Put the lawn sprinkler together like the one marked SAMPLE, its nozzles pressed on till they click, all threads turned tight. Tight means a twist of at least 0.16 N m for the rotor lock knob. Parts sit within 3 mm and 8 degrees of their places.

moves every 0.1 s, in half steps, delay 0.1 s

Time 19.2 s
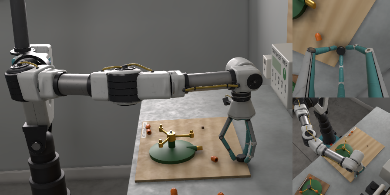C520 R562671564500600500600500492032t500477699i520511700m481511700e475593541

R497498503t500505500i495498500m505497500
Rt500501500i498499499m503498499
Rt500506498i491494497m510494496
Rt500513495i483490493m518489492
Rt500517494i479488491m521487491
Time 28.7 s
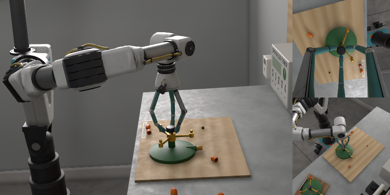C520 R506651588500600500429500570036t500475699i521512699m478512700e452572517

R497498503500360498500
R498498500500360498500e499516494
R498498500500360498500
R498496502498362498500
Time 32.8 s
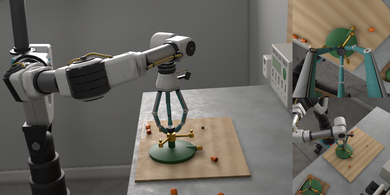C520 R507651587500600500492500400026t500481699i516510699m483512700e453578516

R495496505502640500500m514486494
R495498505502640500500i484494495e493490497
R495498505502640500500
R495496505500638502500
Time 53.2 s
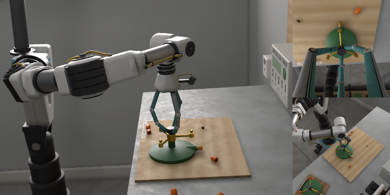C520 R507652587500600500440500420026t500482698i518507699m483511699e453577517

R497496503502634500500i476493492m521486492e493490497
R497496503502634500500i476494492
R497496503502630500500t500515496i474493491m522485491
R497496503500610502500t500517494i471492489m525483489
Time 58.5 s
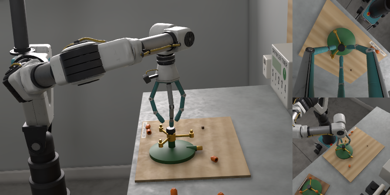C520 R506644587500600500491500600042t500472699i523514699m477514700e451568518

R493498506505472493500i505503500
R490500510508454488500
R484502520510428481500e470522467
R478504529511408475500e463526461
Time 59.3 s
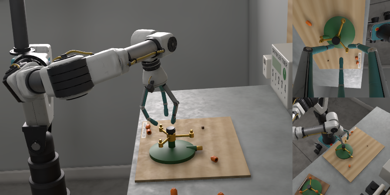C520 R502645595514598515425501566054t500466699i529517700m471517700e444574510

R453520578509388457500
R454522581509390455500
R454528582510392453500e481548478
R456532579512394450500e481546479
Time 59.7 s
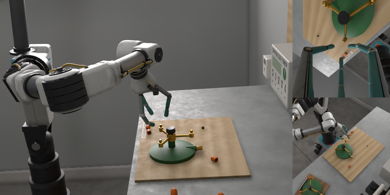C520 R494649611522591536403525496054t500466699i529517700m471517700e440581506

R461536576515396446500
R464540571518400441500
R471544564520406440500
R477544554520416440500
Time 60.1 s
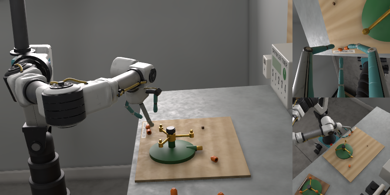C520 R487656625520579558436555446054t500466699i529517700m471517700e439590503

R487540544518432449500
R493536532515450458500
R494524522510468471500
R495514513506482482500
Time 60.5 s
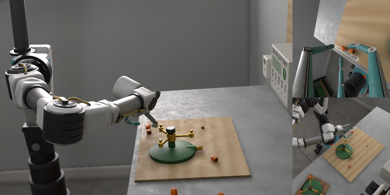C520 R485662634516567573480574436054t500466699i529517700m471517700e437601502

R497504507
R497502505502496498500
hold
hold
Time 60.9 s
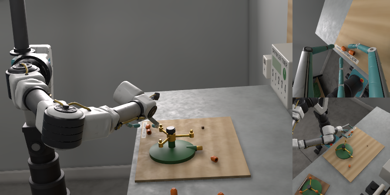C520 R485663635515565575488576437054t500466699i529517700m471517700e436603501

R498498502
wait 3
R497502505t500505500i496497500m505497500
R497506507e498500498
R501516512t500505500i496497500m505497500e504502501
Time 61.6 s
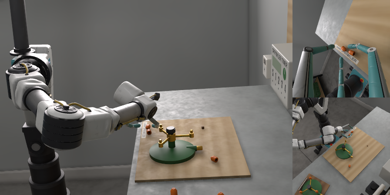C520 R485664635515565575488576437049t500469699i527515700m473515700e436604502

R501526516t500505500i496498500m505497500e512508508
R503534522500498500500t500505500i496498500m505497500e519514512
R503532522t500505500i496498500m505497500
R502520520t500505500i496498500m505497500
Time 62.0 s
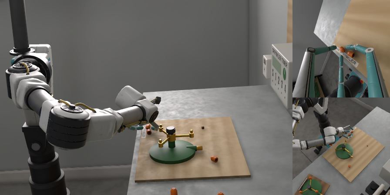C520 R485669637514564575488576437036t500476699i522512699m480512700e439605503

R499510515t500505500i496498500m505497500
R498504509t500505500i496498500m505497500
Rt500505500i496498500m505497500
Rt500505500i496499500m505497500
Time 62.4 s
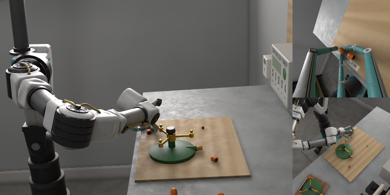C520 R486671639514564575488577437022t500482699i517509699m486508700e442606505

R497500503t500505500i496499500m505497500
Rt500505500i500501500m501500500
Rt500505500
Rt500504498i494498498m508496497
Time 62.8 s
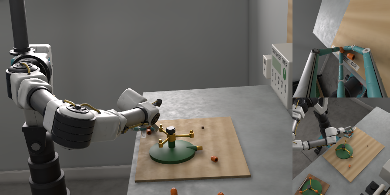C520 R486671639514564575488577437016t500487700i516507699m488506700e442606505

Rt500506497i489495496m512493495
Ri489495497
Rt500506498i488495497m511495496
Rt500507498i487495497m513495496
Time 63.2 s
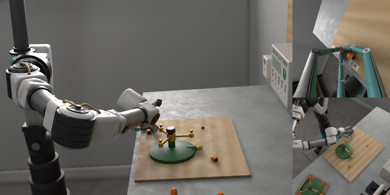C520 R486671639514564575488577437014t500489699i515507699m489505699e442606505

Rt500508497i486494495m514494495
R498494502t500509497i485494495m515493495
R498486502498500498500t500510497i483493494m517493494
R498466498492496491500t500510497i482492493m518492493
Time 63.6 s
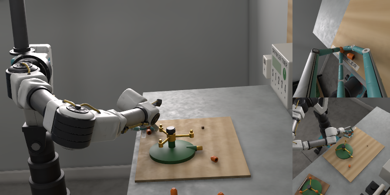C520 R486671639514564575488576437012t500490698i514506699m490505700e442606505

R499446494486492485500t500510496i480491492m520491491
R501426487474486473500t500511496i478490491m521490491
R504414479461480463500t500512496i477490491m523490490
R505410468447472454500t500511496e512412510
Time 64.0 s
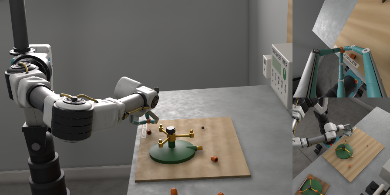C520 R486664637517569571497572431011t500491698i514506699m490505699e442600505

R509416457438466450500
R511428446432462449500
R514444442428460452500
R515456437425458455500e517422531
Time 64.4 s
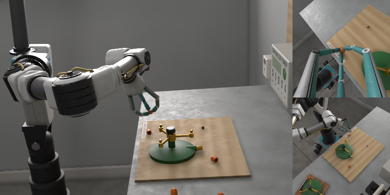C520 R489649627529584545534535413010t500492698i514506699m490505699e445585508

R515468437424456459500i476491490e518426537
R514480440421454464500e522426544
R512492444418454471500
R512502452417456475500
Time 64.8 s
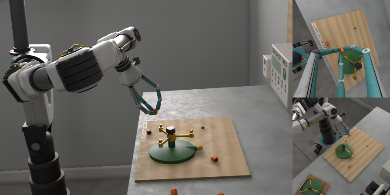C520 R493644613543589515560484422010t500492698i514507699m490505699e449571515

R508506463422460480500
R505508474433468486500
R502510483447476491500t500510497i475491490m523491490
R500508492464484493500
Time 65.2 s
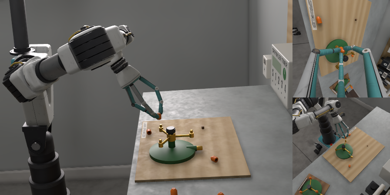C520 R496645605552584489571450451010t500492698i514507699m490505699e457561528

R499506496479490496500
R498500500489496498500
hold
hold
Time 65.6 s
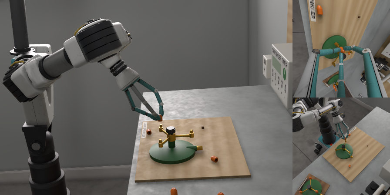C520 R496646603556580479573440466010t500492698i514507699m490505699e461558535

Rt500509497i475492490m524492490
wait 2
R498500500502500500500
R498504500504500499500
R498510498508500500500e486510472
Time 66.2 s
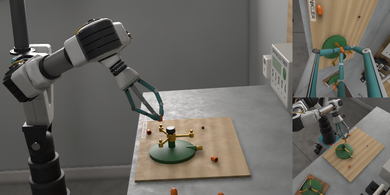C520 R496646603556580479573440466011t500492698i514507699m490506699e461558535

R498514500512500499500
R500518500
R498518500506500499500
R498514502504500499500
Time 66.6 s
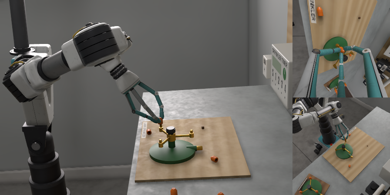C520 R496649603556581484572442462011t500492698i514507699m490506699e460560532

R498508502
R498504502
hold
Rt500507498i475493490m524492490
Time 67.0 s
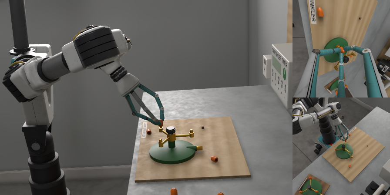C520 R496651603557581485572443461010t500492698i514507699m490506699e460562531

hold
hold
R498502502t500513495i466487484m533488484
R498506502t500515494i464486483m534487483
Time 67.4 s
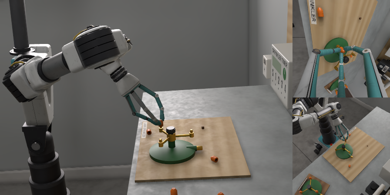C520 R496651603557581485572443461010t500492698i514508699m490506699e460562531

R498508502498500500500i464486482m535487483
R498510502i465487484m534487483
R498512502
R498512500t500513495
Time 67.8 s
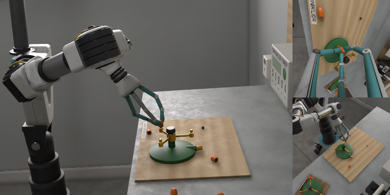C520 R496652603557581485572442462009t500494697i514508699m491507699e461562532

R498514500
R500514500t501511496i465486483
R500516500
R500516500
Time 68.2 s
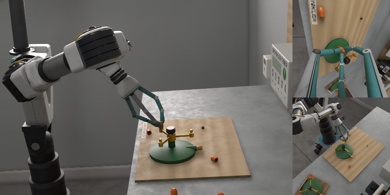C520 R496653603557581485572442462009t500495697i514509699m491507699e461563532

hold
hold
R500512500
Rt501510497i464486484m534486484
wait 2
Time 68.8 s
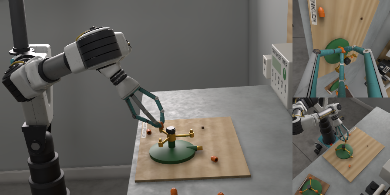C520 R496654603557581485572442462010t500495697i514509698m491508699e462563532

R500504500t500505498i481493493m518493493
R500498500t500500499i500499500m500499500
R500494500t500499500i501500500m499500500
R496488501t500499500i501501500m499500500
R493476504t500498500i501501500m499501500
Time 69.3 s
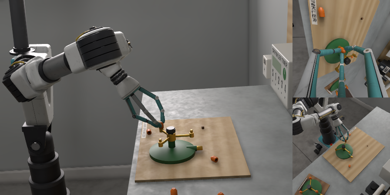C520 R496653603557581485572442462013t500494697i516510699m490509699e461563532

R487462505t500497500i501501500m498501500
R483452508t500488501i507504500m492504500
R483452508t500487502i506503500m492503500
R487464505t500489502i503501500
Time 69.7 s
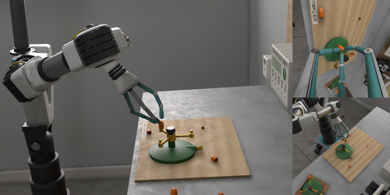C520 R495648603556581485572442462021t500488697i519512699m487510699e459560531

R491476504i499499500m497500500
Ri498498500
Rt500499500
hold
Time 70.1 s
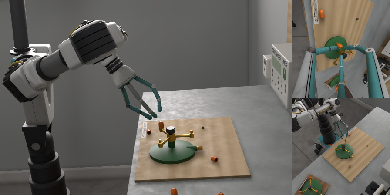C520 R493643604556581485572443462034t500478699i521512699m480512699e458558531

hold
R497498505502504500500t500494500i505503500m495503500e496496501
R497498507504512501500t500490500i508505500m491505500
R497500515509530502500
R498502527513550501500
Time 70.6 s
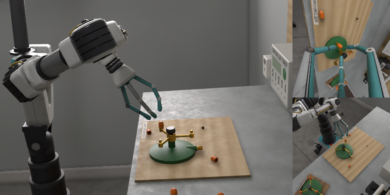C520 R493643604556581484571443459044t500471699i525514699m476515700e458557532

R496508546516576501500
R494512567518598496500e573498631
R490520586518614488500e575502666
R487528601514622481500e561498687
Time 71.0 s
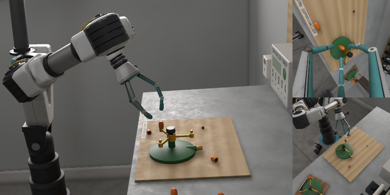C520 R492645610546584471548449429054t500467699i529517699m471517700e468556548

R484538606508624472500e543500699
R483546602503622465500e519496703
R486554589495614458500e508512687
R491556572490604455500e504536659
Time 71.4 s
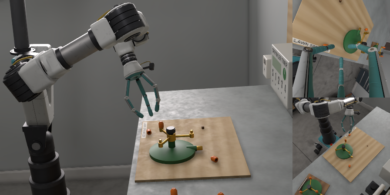C520 R489650624529582450488451413054t500467699i529517699m471517700e476556584

R494554550489586457500
R497544531490566463500
R497530515493542475500
R495518507495524485500
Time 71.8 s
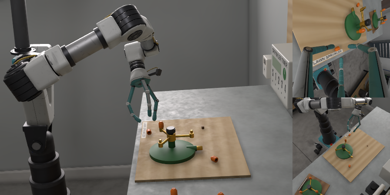C520 R487660635511572431426460446054t500467699i529517699m471517700e477563608

hold
R498502500
hold
hold
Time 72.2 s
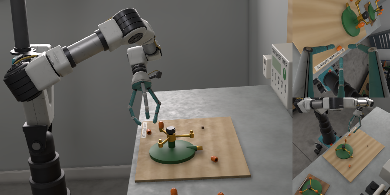C520 R486662636509569428418463455054t500467699i529517699m471517700e477565612

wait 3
R498498500
hold
hold
R498502498t500504500i497498500m504497500
R499508496
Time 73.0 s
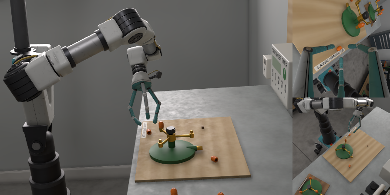C520 R486662635509569428419464455053t500467699i529517699m471517700e477565611

R500518490t500504500i496498500m504497500
R499528484500502498500t500504500i497498500m504498500
R500534480t500504500i497498500m504498500
R499534478t500504500i497498500m504498500
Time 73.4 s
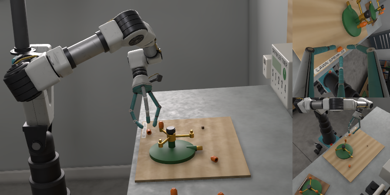C520 R486666633509569428418464455042t500473699i524514699m477513699e478567611

R501524484t500504500i497498500m504498500
R499512488t500504500i497498500m504498500
Rt500504500i497498500m504497500
R498504498t500503501i497498501m504497501
